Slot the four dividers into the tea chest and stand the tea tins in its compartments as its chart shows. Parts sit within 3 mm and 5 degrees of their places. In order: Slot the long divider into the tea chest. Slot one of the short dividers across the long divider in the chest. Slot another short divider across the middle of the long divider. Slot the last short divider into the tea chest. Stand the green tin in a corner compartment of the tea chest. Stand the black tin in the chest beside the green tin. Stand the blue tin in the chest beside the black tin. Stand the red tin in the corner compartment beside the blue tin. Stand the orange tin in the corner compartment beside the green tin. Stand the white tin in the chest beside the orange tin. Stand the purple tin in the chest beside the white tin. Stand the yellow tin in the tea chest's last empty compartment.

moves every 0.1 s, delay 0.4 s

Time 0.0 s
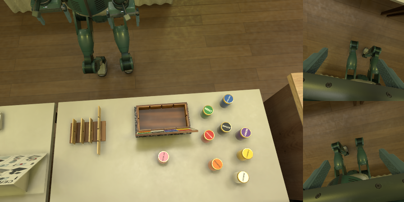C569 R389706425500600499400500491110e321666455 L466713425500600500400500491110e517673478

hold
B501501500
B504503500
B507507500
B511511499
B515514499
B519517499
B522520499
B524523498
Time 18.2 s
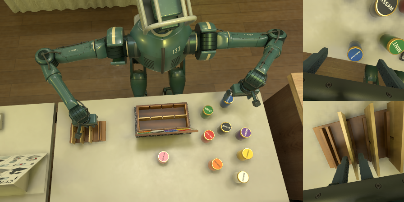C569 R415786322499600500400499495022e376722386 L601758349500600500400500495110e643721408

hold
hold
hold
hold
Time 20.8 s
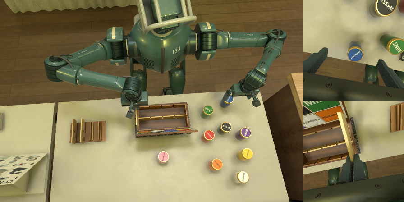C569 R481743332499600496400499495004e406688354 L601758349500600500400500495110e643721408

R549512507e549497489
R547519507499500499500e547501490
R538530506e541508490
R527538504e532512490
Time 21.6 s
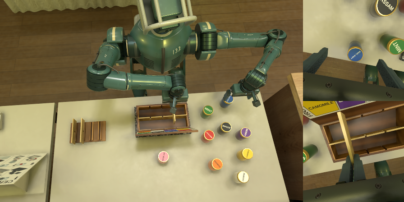C569 R523754338500600494400500495004e448682341 L602758349500600500400500495110e643721408

R499502500
hold
R500500499
hold
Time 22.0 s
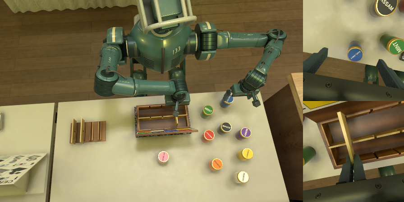C569 R526765338501600494400500495004e454687338 L601758349500600500400500495110e643721408

R500501500
R500504499
R501508499
R501508499
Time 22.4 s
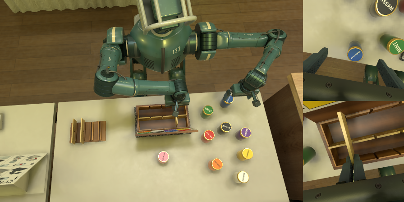C569 R526765338501600494400500495004e454687337 L601758349500600500400500495110e643721408

R500507500
R500506500
R500505500
R500503501
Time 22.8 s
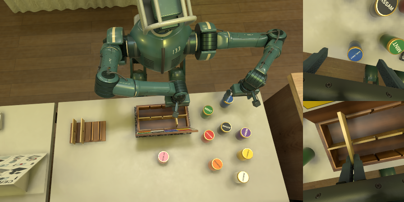C569 R526767337500600494400500495004e455688337 L601758349500600500400500495110e643721408

R500502502501500500500
R500502501503500501500
R500501500504500501500
R500501499504500500500
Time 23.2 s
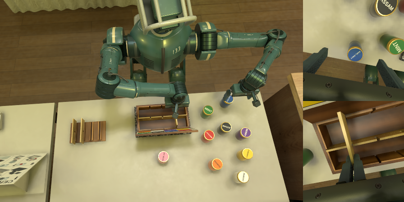C569 R526770337501600494400500495004e455689336 L602758349500600500400500495110e643721408

R500501499
R500500499501500500500
hold
hold
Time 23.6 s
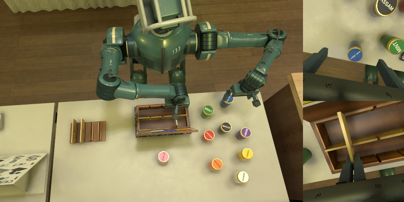C569 R526770338500600498400500495004e455691335 L602758349500600500400500495110e643721408

R500507500
R500515500
R500518500
R500517500
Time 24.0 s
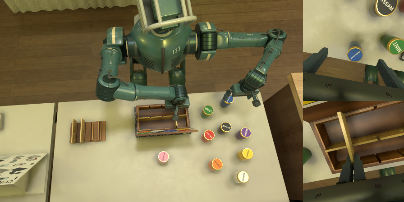C569 R526771337500600500400500495004e455692335 L602758349500600500400500495110e643721408

R500515500e505504499
R500513500
R500507500
R500503500
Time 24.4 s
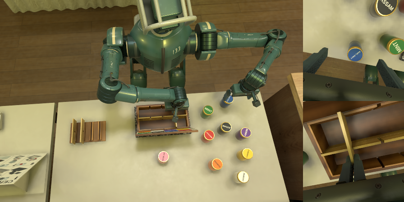C569 R526777337500600500400500495004e456694334 L602758349500600500400500495110e643721408

hold
hold
R500501500500500500514
hold
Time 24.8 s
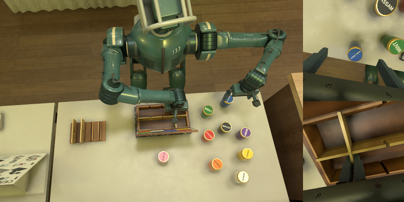C569 R526781337500600500400500495004e458696333 L601758349500600500400500495110e643721408

hold
hold
R500491500
R499476500
R488470498500500500505
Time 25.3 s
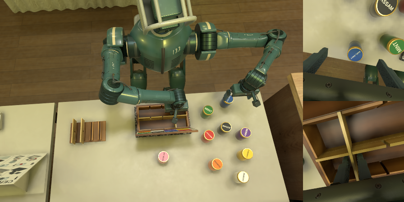C569 R526781337500600500400500495018e458696333 L602758349500600500400500495110e643721408

R469474495
R455483493500500500507e453490507
R450491493e449493510
R448496493e448499512
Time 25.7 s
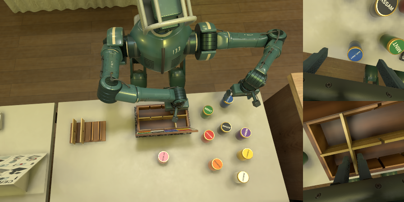C569 R525775337500600500400500495018e456694334 L602758349500600500400500495110e643721408

R447499492e447504514
R447500492e448506517
R447501492e450508521
R447501492500500501503e451511525
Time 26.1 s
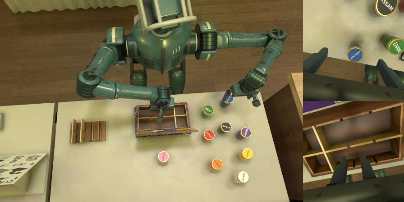C569 R506768335500600499400500495028e437689338 L601758349500600500400500495110e643722408

R448501492e453514528
R448500492e457516530
R447500492e459518533
R447501492e463520535
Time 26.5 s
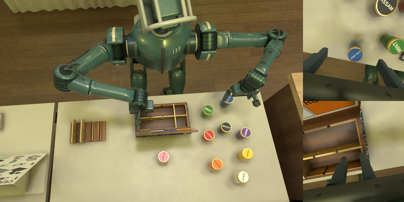C569 R482768332500600500400500495028e414692346 L602758349500600500400500495110e643721408

R448501492e468521535
R448500491e473522534
R447500491e476528533
R446501491
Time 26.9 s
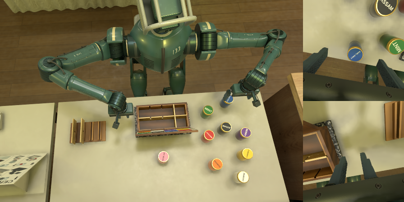C569 R458768329500600500400500495031e394700360 L601758349500600500400500495110e643721408

R446502491
R447503490
R448506491
R455510492
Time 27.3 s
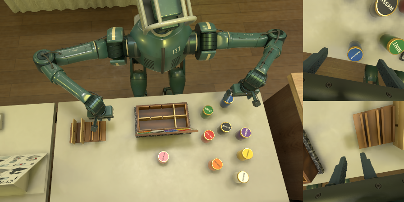C569 R434769326500600500400500495031e381711376 L602758349500600500400500495110e643721408

R467515494
R480513496
hold
hold
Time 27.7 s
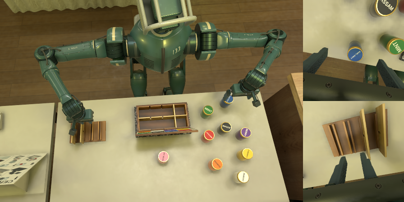C569 R411771323500600500400500495031e376720388 L601758349500600500400500495110e643721408

hold
R500500499
R500502500
R500511500500501499500
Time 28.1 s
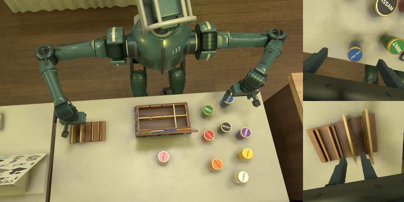C569 R404775322500600500400500495031e375723391 L601758349500600500400500495110e643721408

R500521500500501499491
R499524500
R500521500
R500512500
